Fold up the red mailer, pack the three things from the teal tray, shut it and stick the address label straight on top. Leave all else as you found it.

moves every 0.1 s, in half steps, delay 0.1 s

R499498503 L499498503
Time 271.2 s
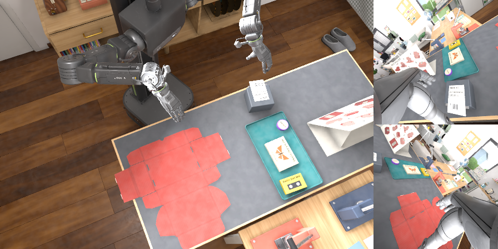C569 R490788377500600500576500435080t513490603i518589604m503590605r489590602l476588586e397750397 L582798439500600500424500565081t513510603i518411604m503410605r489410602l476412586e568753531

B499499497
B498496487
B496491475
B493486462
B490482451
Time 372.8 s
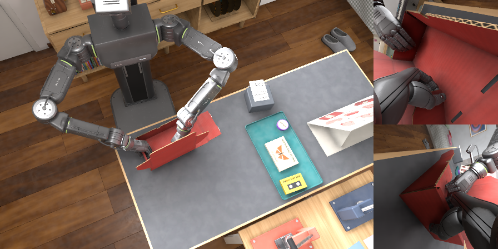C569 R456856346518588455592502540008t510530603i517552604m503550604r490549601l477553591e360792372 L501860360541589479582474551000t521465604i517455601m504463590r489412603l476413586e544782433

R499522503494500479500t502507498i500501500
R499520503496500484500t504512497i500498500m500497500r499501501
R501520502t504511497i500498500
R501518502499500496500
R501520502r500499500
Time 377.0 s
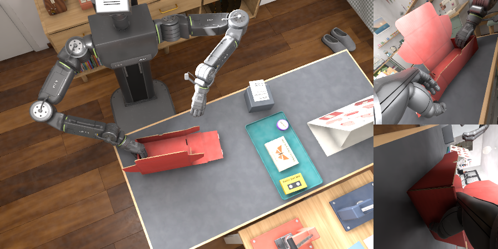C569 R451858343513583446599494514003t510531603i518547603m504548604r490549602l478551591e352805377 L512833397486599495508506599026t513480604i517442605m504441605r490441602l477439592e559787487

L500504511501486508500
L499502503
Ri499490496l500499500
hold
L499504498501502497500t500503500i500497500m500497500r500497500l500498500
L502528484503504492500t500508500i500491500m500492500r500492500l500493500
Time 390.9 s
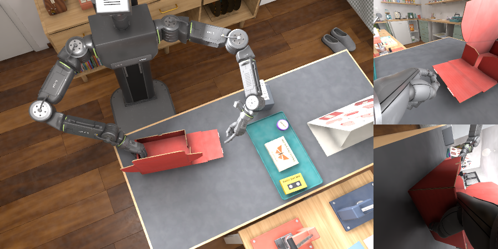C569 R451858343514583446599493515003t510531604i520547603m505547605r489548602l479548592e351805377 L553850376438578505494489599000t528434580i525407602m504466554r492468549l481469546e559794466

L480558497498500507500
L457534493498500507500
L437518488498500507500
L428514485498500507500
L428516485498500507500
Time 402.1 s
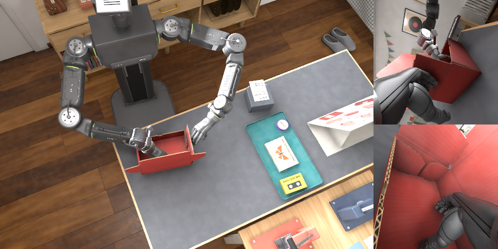C569 R476860345501600499588499453064t512500604i518577605m503576605r490578602l477578591e382807370 L518843363489579440585539536055t513495605i518426606m503427605r489425603l477424591e558804468

L432496479496506495500i499500500e494492464
L424502480502504499500
L423514478507504502500i501489500
L426524481510504503500i502479501
L442530482511504500500i502471502
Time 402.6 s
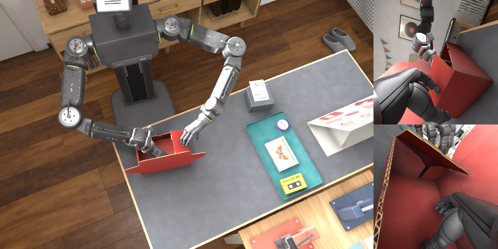C569 R476860345501600499588499453064t510499604i517576605m503575605r490578602l477578591e382807370 L507842360489577438587538531048t513495605i516441604m504426605r489425603l477424591e557804462

L469528486511502496500i503484499
L490518491i502492499
Li502498499
Lt500496500i500503501m500501500
Lt501487500i499511502m500504500
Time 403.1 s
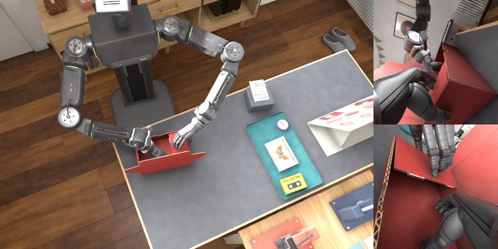C569 R476860345501600499588499453064t511499604i518576605m503576605r490578602l477578591e382807370 L501847358489581442588535532061t513495605i519416604m504426605r489425603l477424591e555804455

Lt501478497i499516502m500507499r500504500l500502500
Ll500503500
Lt501483498r500505500l500504500
Lt501487498m500502500r500504500l500504500
Lt501492499i500502499m500500501
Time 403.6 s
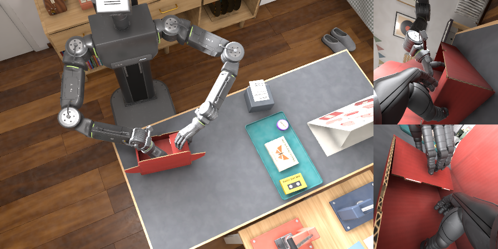C569 R476860345501600499588499453064t510499604i517576605m503575605r490578602l477578591e382807370 L502847358489581443588534532045t512489604i518429606m504433604r489431603l477429592e555804456

L493500498i500501499
L492506495503500492500t502479496i500506499m500503499
L490514491507498480500t503465490i500514499m500507498
L490520491514498471500t504461487i500517498m500508498
L488522492517500466500t505458484i500519497m500510498r500502500l500502500e486442447
L490522491521502466500t506461485i500517496m500508499r500507500l500506500e485442450
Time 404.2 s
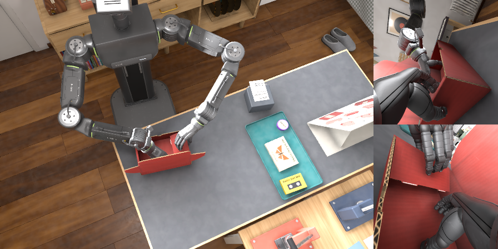C569 R476860345501600499588499453064t510499604i517576605m502575605r490578602l477578591e382807370 L502849358497584445590526534035t511485604i518435605m504439603r489432603l477431592e555800453

L490522491523502465500t506466486e480452448
L493520492523500472500
L495518493523500476500t507471488i499507498
L496514495521500483500t507473489
L497514497520500486500
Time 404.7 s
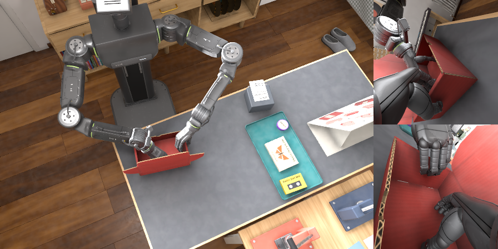C569 R476860345501600499588498453065t509498604i517576605m502575604r490578602l477578591e381807370 L503852358516589458593500536015t509474601i517447603m504446602r489439603l477436592e552790444

L499512496516500492500
L501514497512500498500
L504516499508500503500t507471487i500509498m500504499l500501500
L506518500503500507500t507468485i500513497m500509499r500506500l500507500
L508520499r500507500l500508500
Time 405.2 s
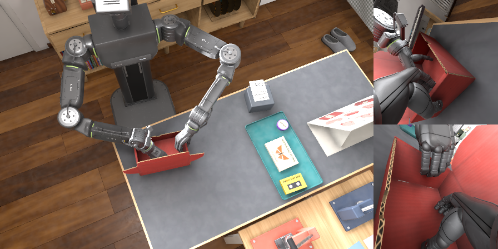C569 R476860345501600499588499453065t509498604i517577605m502576604r490578602l477578591e382807370 L503852358520592466593492536015t510473602i517445603m504444603r489439603l477437592e550789441

L506520498i501514496
Lm501511497
Lr501507498
hold
L504520499502500499500
L506520498501500508500
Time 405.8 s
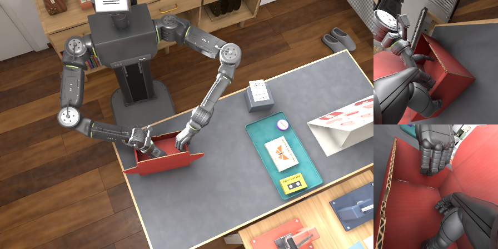C569 R475860345501600499588499453065t509499604i517578605m503577604r490578602l477578591e382807370 L504851358517592465593496535015t510471602i518444604m504444604r490445603l477444592e551790442

L508520499496500519500
L509518501493500526500
L511518500491500531500
L511516500489500532500
L511516500491500531500
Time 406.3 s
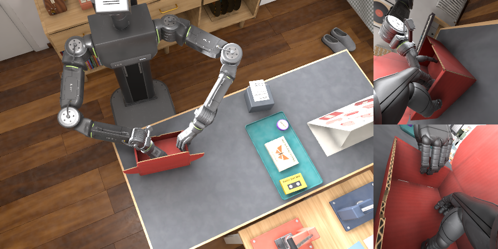C569 R476860345501600499588499453065t509499604i517577605m503576604r490578602l477578591e382807370 L504852358506592462593509535013t509470602i518444604m504444605r490444603l477444592e553795446

L508516499492500523500
L506514498496498512500t508473486i499515495r500508497l500502500
L501516497504498494500
L499516496510498477500e494460472
L499518496516500464500
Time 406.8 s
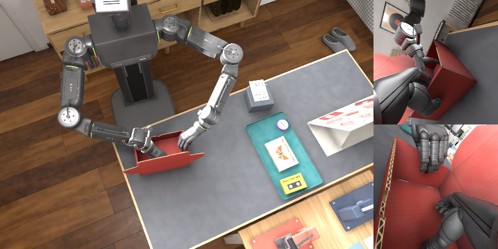C569 R476860345501600499588499453065t509499604i517577605m503576604r490578602l477578591e382807370 L505852359494590457591523534012t508468601i518444604m504443605r490442603l477443592e554801450

L498520494517500461500m500512495l500504499
L499522496516498464500m500511496r500507498l500502500
L500524496514498469500
L503524497511498479500
Lt507471484l500499500
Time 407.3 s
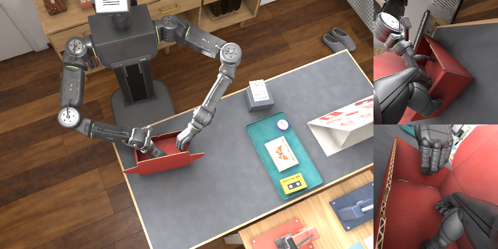C569 R475860345501600499588499453065t509499604i517578605m502577604r490578602l477578591e382808370 L504852358515592464594498535014t509470602i517445604m504444604r489445602l477446592e551790443

hold
L508526499505500496500
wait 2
L503524497504498499500t507472486i500512496m500509498
L500524494503498501500t506478491i500509498m500507499r501503499
Lt505482493i500506499m500506499
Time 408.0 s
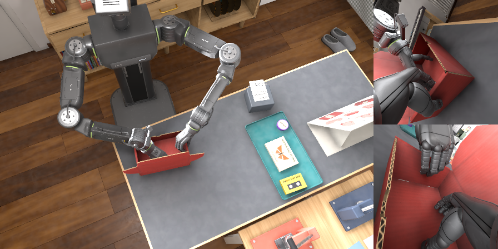C569 R475860345501600499588499453065t509499604i517578605m502577604r490578602l477578591e382808370 L504852358519592466593493535014t510472603i517445603m503444604r489446602l477445592e550788441

L500522494t505485495i500504500m500505500r500502500
Lt504487496i500503500m500504500r500501500
Lt504488497i500502500m500503500
Lt504488497
Lt503489497i501501500m500502499
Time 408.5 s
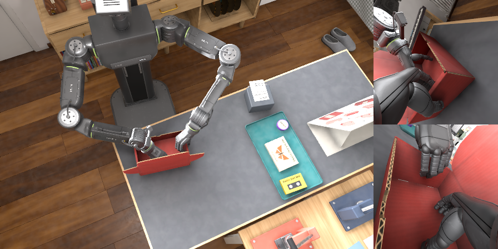C569 R476860345501600499588499453065t509499604i518577605m502576604r490578602l477578591e382808370 L503853358519592466593494535017t510474604i517445604m503445605r489447602l477445592e550789441

L501512497502500499500t503489497
Lt503490497
L501508497t504480493i500507498m500505499
L499500498501500502500t505469485i499513496m501508498r500503499
L497498497501500504500t506466482i499515495m501509497r500504499l500501500
L497498497t506465482i499516495m501511497l500502500
hold
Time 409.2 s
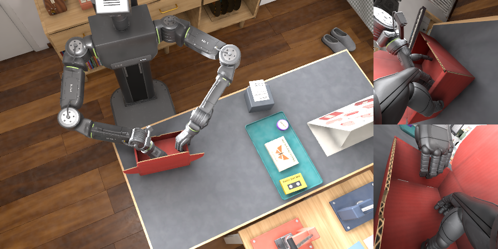C569 R476860345501600499588499453065t509498604i518577605m503575604r490578602l477578591e382808370 L503853358518592467594494535016t511474603i517445604m504445604r489447602l477445592e550789441

Lt506465481l500502500
L497500499498500505500m500510496l500501500
L499498498493500516500
L502498499489500526500
L502496499487498533500
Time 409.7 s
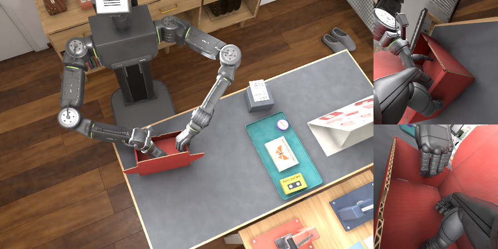C569 R476860345501600499588499453065t509498604i518576605m503575604r490578602l477578591e381808370 L503853358515593466594497535014t511473604i517447604m504447605r489447602l477448592e551790442

L504496499488498535500i500512495r501504499l500499500
L502496499487500533500t506467482r501505499
L502498499489500526500t505468483i501509496m500507497l500501499
Li501504498m500504498r500505498l500504499
L495498498500498500500t505471484r500506498
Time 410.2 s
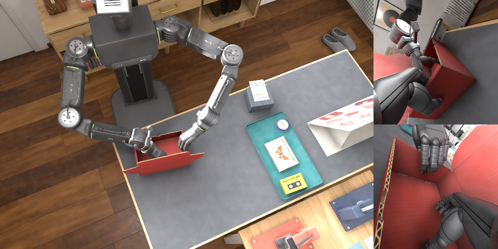C569 R476860345501600499588498453065t509497604i518576605m503575604r490578602l477578591e381808370 L504853358495591458592520534005t511469602i517453602m504450603r490448602l477445592e553800449

L490498497506500483500
L490500495512500470500e487446462
L490502495515500462500l500505499
L490504495513498463500r501506498
L490504495511498468500
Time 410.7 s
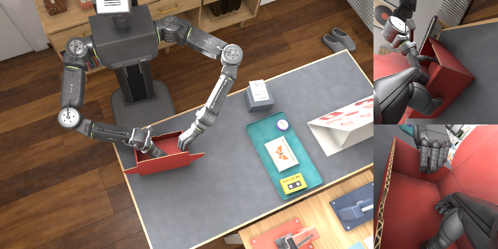C569 R476860345501600499588498453065t509498604i518576605m502575604r490578602l477578591e381808370 L504853358506592462594508534004t510469602i518452602m504450603r490449602l477447591e552794445

L492504495508498477500l500501500
Li499505499
L494502496504500494500t505471483m500503499r500504499l500498501
hold
Lr500503499
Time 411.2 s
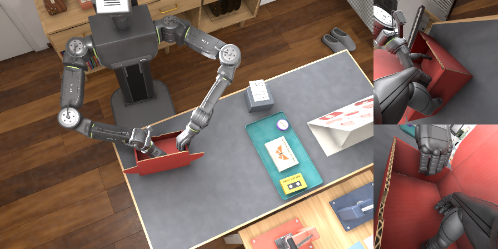C569 R476860345501600499588499453065t509498604i517576605m502575604r490578602l477578591e381808370 L504853358520592467593492535004t511469602i517452602m504451603r490450601l477448591e550788440

hold
L495504498498500501500t504474486i500504499m500502500
L497510497492500501500t502480491i501500500m500500501
L497514499484500502500t501484494i500498501m500499501r500502499
L498518501476500505500t501487495i500497501
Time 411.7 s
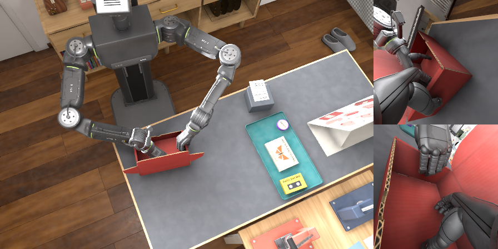C569 R476860345501600499588499453065t509498604i517576605m502575604r490578602l477578591e381808370 L504853358520592465593492535005t511469602i517451603m503450604r490450601l477447592e550788441

L498522501472500506500t501490496i500497501m500499500
L498524501473500508500t501491497i500499500
L498522501476500509500t505492498i500499500r500500501
L498522501482500509500t505493498i500499500
L498522501486500508500t505490498i500501500m500503500l500501500
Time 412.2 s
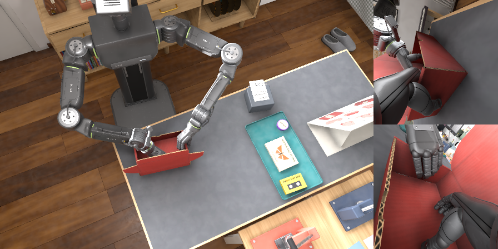C569 R476860345501600499588499453065t509498604i518576605m502575604r490578602l477578591e382808370 L504857358516585450594503535008t509469603i517448604m503449604r489449602l477447592e553792446

L497518499t504491498r500502499
L497518499m500502500
hold
Lr500501500l500501500
hold
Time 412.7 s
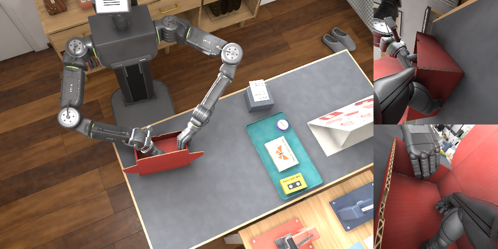C569 R476860345501600499588499453065t509498604i518577605m502576604r490578602l477578591e382808370 L504858358514583446593507536008t510471603i517450604m503450604r489449602l477448592e553794447

hold
Lt504491497l500502499
Li500499500
R498518501
R499492503500496500500 L500506500t503494498i500498500m500498500r500499500l500499500
R499460503498492501500 L500498500t503503500i500495501m500494501r500495500l499496501
R499426503494480500500 Lt503509501i500492502m500491501r500491500l500492500
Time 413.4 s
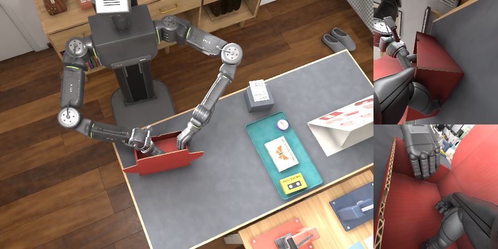C569 R476860345501600499588499453065t510499604i518577605m502576605r490578602l477578591e382807370 L504858358514584447593507535009t510471603i517448604m503450604r489449602l477448591e553794447

R495400504487466499500t501500500 Lt502510501m500492501l500492500
R481400505482456498500 L499498503t501508501l500494500
R462416502481452496500 Lt500503500
R429444495482452498500 Lt500501500
R398470490482454498500e401486515 L498498501
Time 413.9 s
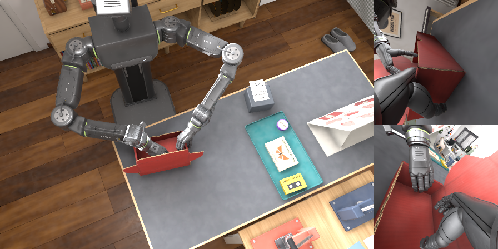C569 R474844345503600491596495474064t512501604i518577605m503577605r490578602l477578591e376800369 L504858357514583446593507535028t513481604i517441606m503441605r489440602l477439592e553794448

R375486488484456498500 L498480501503500501500e500484496
R366494487484456498500 L500456500507502502500
R364496486485458499500 L501430497519504505500
R368498487485458499500 L504416499534508510500
R402500491489470500500 L519414504545510517500
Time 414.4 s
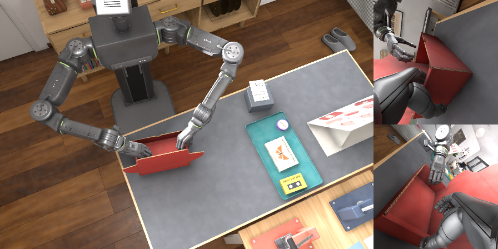C569 R451839342509598480600492506064t512501604i518577605m503577605r490578602l477578591e355799374 L505852357513585449593506535028t513481604i517441606m503441605r489440602l477439592e554791448

L533422509548512520500
R478500500 L532444511536510516500
hold
L508488505
hold
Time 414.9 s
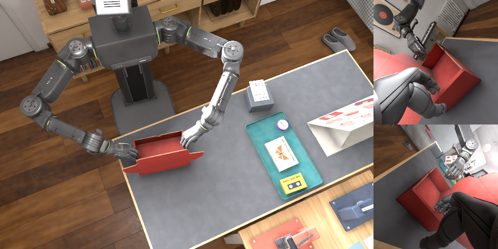C569 R439839340512597477598493520064t512501604i518577605m503577605r490578602l477578591e346800379 L509839359501596473595507531028t512481604i517441606m503441605r489440602l477439592e552789446

L499498503502500499500
hold
hold
hold
hold
